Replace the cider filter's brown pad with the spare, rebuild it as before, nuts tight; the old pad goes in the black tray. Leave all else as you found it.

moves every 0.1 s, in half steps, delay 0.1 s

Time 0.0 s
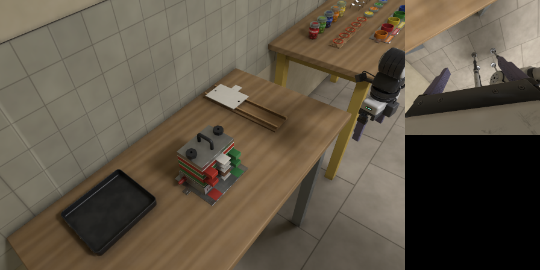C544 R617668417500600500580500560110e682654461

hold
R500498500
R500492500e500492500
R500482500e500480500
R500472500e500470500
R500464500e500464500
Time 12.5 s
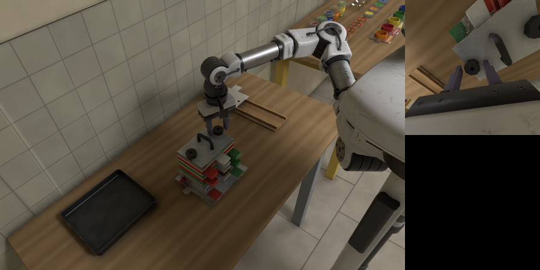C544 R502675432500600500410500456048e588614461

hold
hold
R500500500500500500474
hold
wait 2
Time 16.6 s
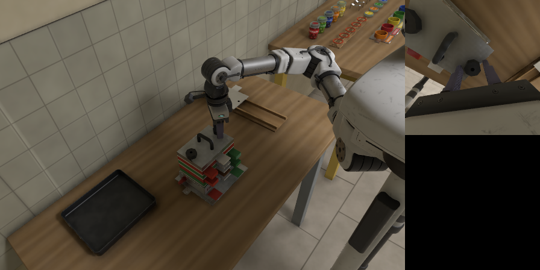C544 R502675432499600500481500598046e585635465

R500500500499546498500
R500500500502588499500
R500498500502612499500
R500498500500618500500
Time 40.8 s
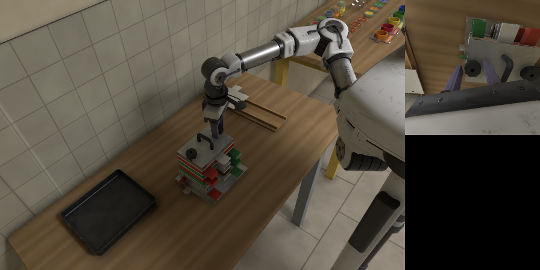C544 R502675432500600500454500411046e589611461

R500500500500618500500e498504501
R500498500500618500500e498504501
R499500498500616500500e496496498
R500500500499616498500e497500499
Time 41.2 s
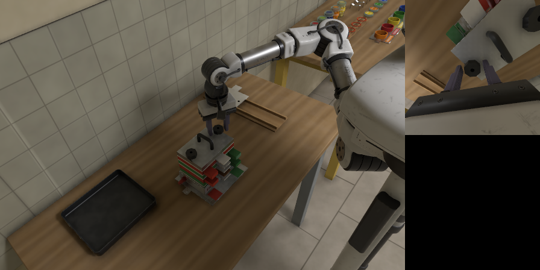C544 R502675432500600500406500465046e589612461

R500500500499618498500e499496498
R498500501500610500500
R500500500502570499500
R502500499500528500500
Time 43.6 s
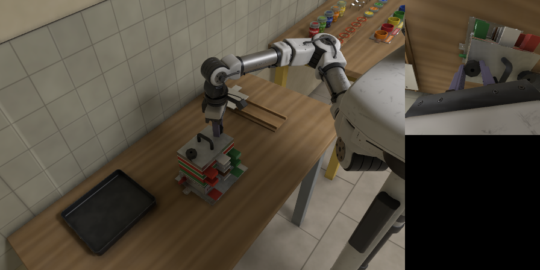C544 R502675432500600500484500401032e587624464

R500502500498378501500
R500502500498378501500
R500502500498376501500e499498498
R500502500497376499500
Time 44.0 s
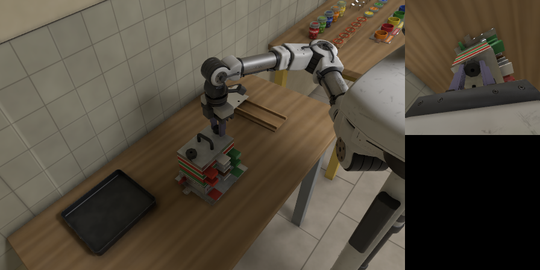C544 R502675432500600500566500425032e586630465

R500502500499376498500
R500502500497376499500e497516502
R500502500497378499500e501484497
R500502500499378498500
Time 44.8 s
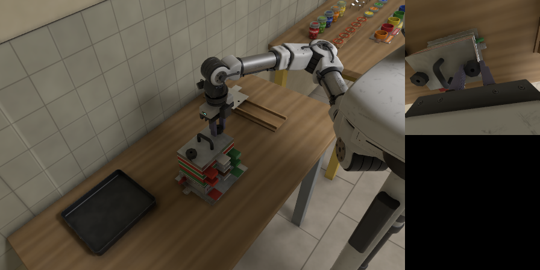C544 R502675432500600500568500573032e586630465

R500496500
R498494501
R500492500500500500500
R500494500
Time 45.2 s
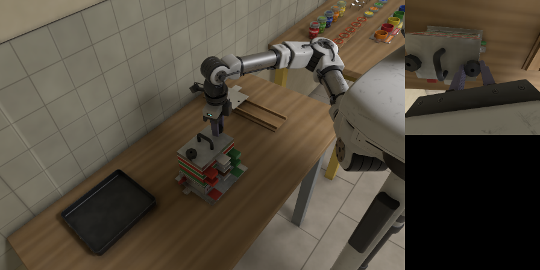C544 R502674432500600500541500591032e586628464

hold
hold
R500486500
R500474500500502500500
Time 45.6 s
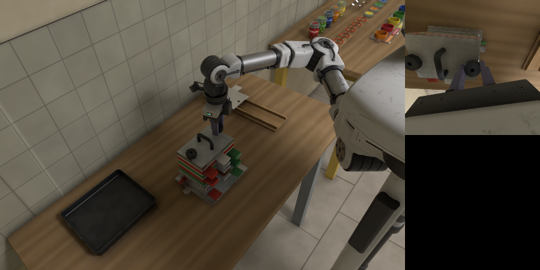C544 R502673432500600500541500591032e586628464

R502468503500510500500
R505470511500522500500
R511482521500544500500
R515500528500562500500
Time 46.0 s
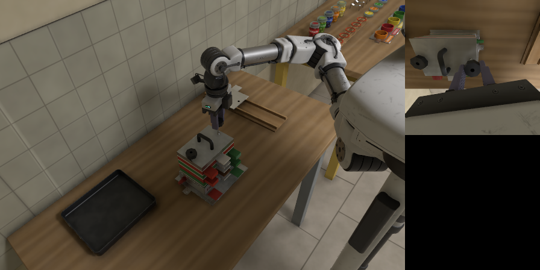C544 R503667434500600500551500586032e587624464

R518518533500574500500
R517528534500578500500
R518534536500580500500
R518540536500580500500
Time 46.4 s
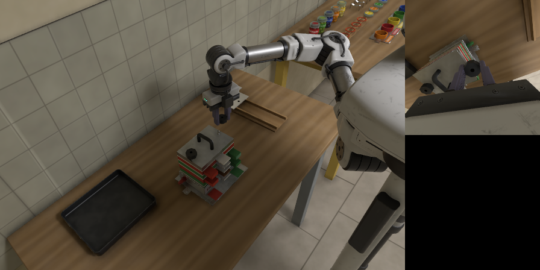C544 R506671441500600500588500548032e593623463

R520542535500580500500
R520544535500578500500
R518546536502578499500
R518550536502580499500
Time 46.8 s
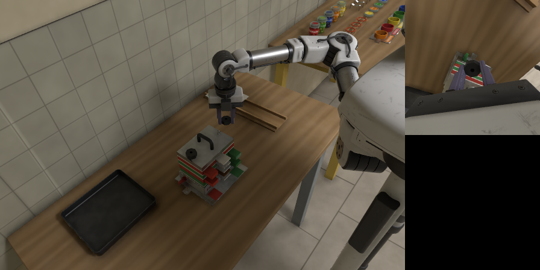C544 R510680448500600499600500492032e599624463

R518552536500580500500
R520554535500580500500
R520560535500578500500
R518566533502576499500
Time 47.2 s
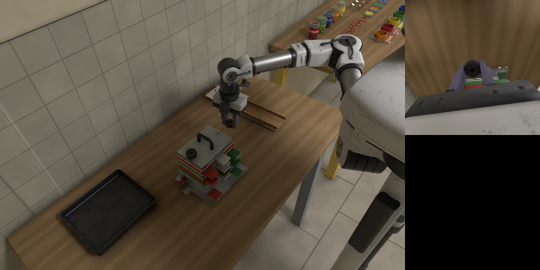C544 R514691456500600499579499438032e604626463

R515570531503568501500
R512570523501556502500
R508558514500534500500
R504542507500514500500
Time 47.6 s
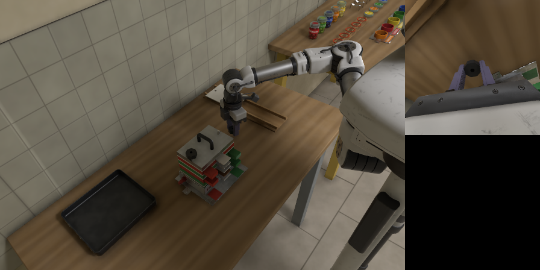C544 R517706462500600500544500410032e607631463

R499526503
R500518500
R500510500500500500500
hold
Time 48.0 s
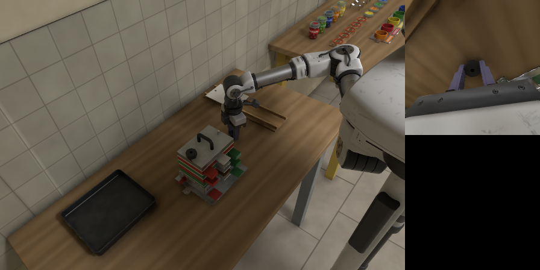C544 R517711462500600500541500409032e607635464

hold
R500504500500500500516
hold
hold
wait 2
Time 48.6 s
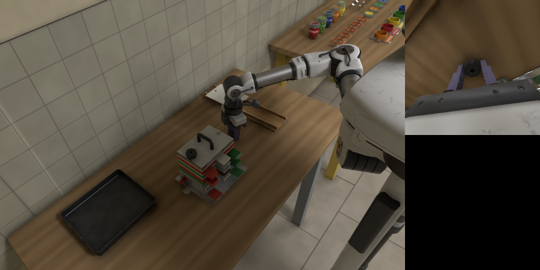C544 R517711462500600500541500409045e607635464

hold
hold
R500500500
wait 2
R500486500
R500468500
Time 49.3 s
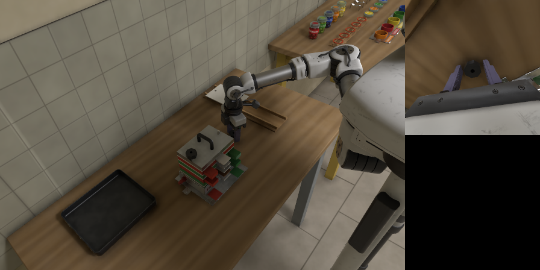C544 R517711462500600500541500409048e607635464

R499440498500502500500
R497418495499506498500
R491400489500514500500
R484394479500526500500
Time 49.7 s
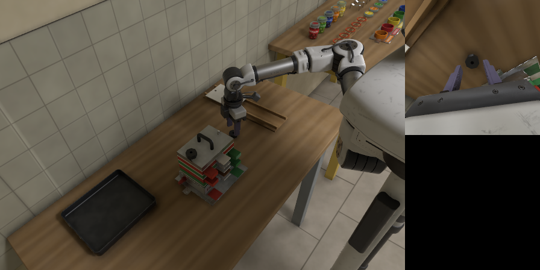C544 R517700462500600500539500408048e607629463

R476398465500542500500
R469406454499558498500
R461420445499570498500
R456436438500576500500e453454492
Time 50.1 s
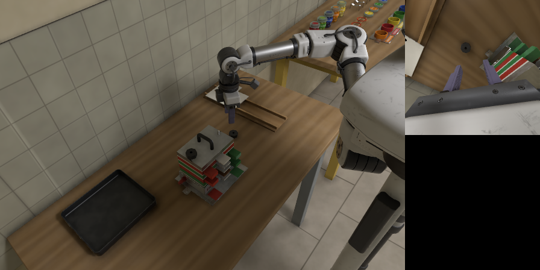C544 R512679455500600500511500401048e603616461

R454452434500580500500e448482500
R454464434500582500500e443490500
R455474436500582500500e440502502
R452478435500582500500e440496498
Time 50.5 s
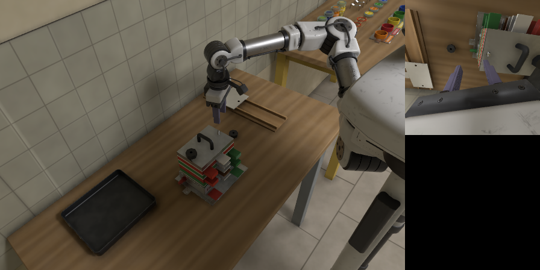C544 R503667442500600500456500410048e592610460

R452484435500582500500e435502498
R454488434500582500500e435490491
R454494434500582500500e434502492
R454496434500584500500e433500488
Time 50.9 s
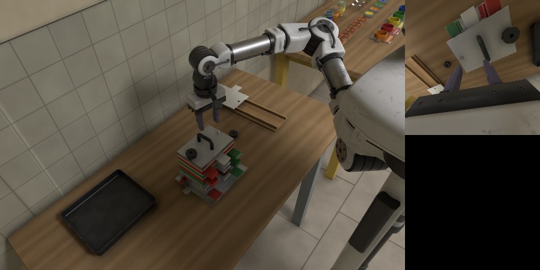C544 R495664429500600500418500443048e579609459

R454502434500584500500e434500485
R456504438500580500500e434504485
R463512445500568500500e444506486
R471518457500554500500
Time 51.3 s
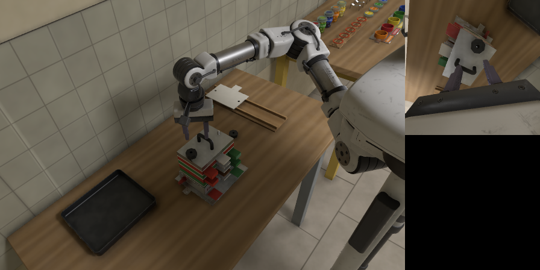C544 R484664414500600500400500506048e565610456

R481522474500534500500
R491520489
R499514498498504501500
hold
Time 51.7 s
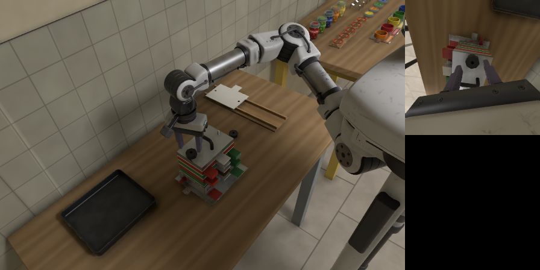C544 R480668408501600500405501533048e558610454

hold
hold
hold
R500508500
R500516500
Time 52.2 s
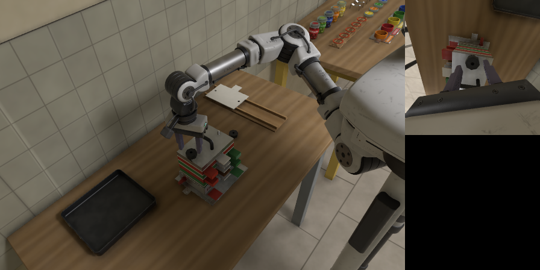C544 R480668408500600500406500533048e559610454

R500524500
R500526500
R500522500
R500516500
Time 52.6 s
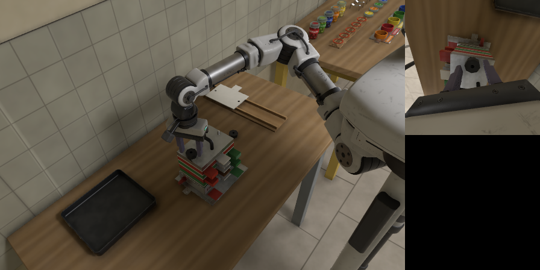C544 R480673408500600499406500533048e558612455

R502510499
hold
R500500500
hold
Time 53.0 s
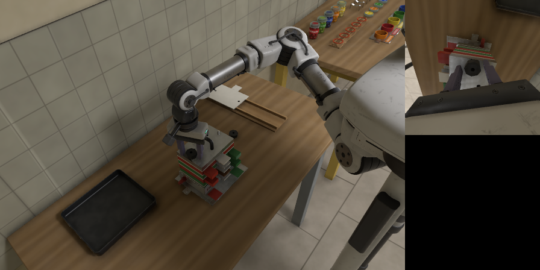C544 R480675408500600500406500533048e558613455

R500500500500500500474
R500500500
hold
hold
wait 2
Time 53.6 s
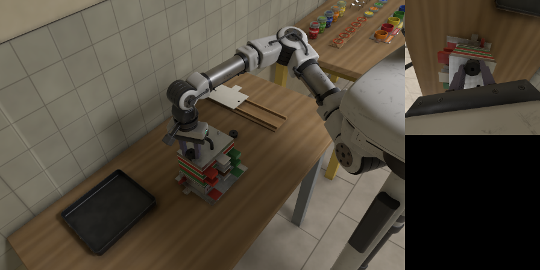C544 R480675408500600500406500533033e558613455

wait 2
R500500500500452500500
R500500500500406500500
R500500500500384500500
R500500500500384500500
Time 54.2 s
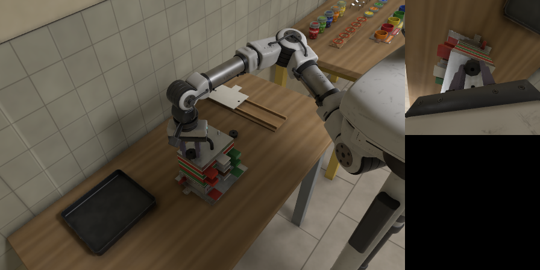C544 R480675408500600500400500501032e558615455

R500500500500384500500e495534508
R500500500498384501500
R500500500498384501500
R500500500498382501500
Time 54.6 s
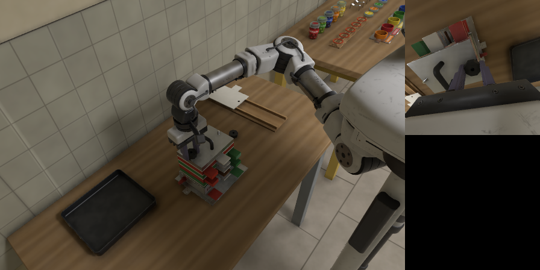C544 R480675408500600500425500434032e557621457

R500500500498382501500
R500500500498384501500
R500500500497384499500
R500500500497384499500
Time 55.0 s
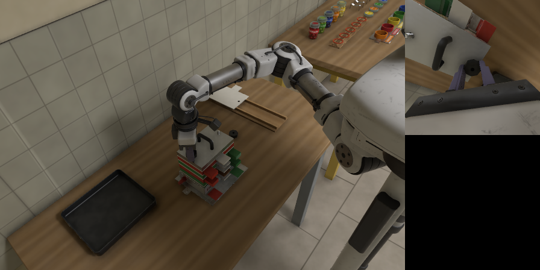C544 R480675408500600501509501400032e556626457

R500500500497384499500e494528501
R500500500497384499500
R500500500497384499500
R500500500499382498500e506488501
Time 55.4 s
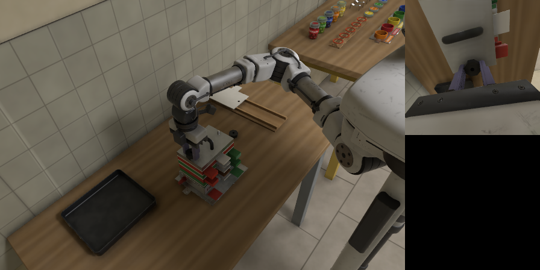C544 R480675408499600501580501440032e555630458

R500502500499382498500
R501502502499384498500
R501502502499384498500
R500502500499384498500e497504499
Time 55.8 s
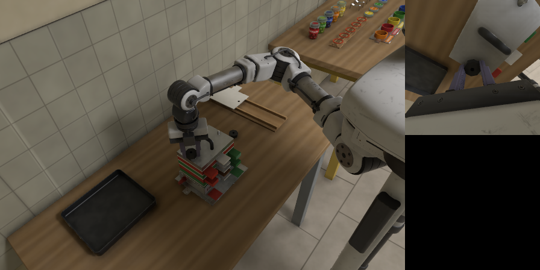C544 R480675408499600500598501520032e555630458

R500502500499384498500e501480497
R500502500501384497500
R500502500501382497500
R500502500501382497500
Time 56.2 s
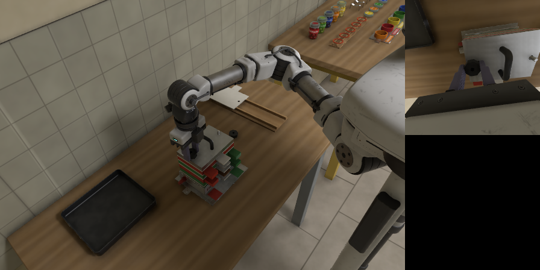C544 R480675408499600500559501581032e556629458

R500502500502384499500
R500502500502392499500
R500502500502430499500
R500502500502472499500
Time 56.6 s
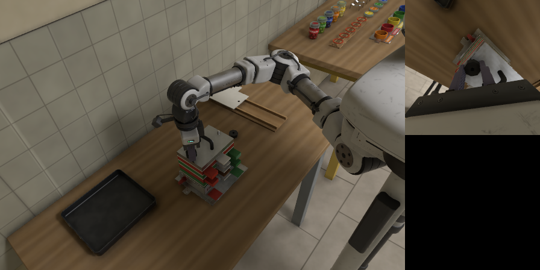C544 R480675408500600499471500596032e555632458

hold
hold
R500502500502500499514
hold
hold
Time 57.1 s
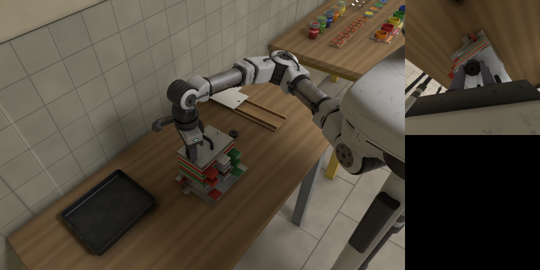C544 R480675408500600499459500591032e555633458

hold
R500500500500508500500
R500500500500548500500
R500500500500590500500
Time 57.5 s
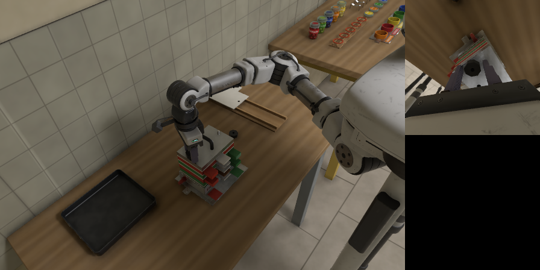C544 R480675408500600500460500592046e555633458

R500498500500612500500
R500498500500616500500
R500500500500616500500
R501500502502618499500
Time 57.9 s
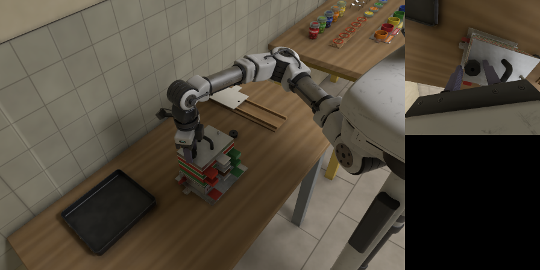C544 R480675408500600500532500595046e555629458

R500500500500618500500e502488499
R500500500500618500500
R500500500500616500500
R500500500500616500500
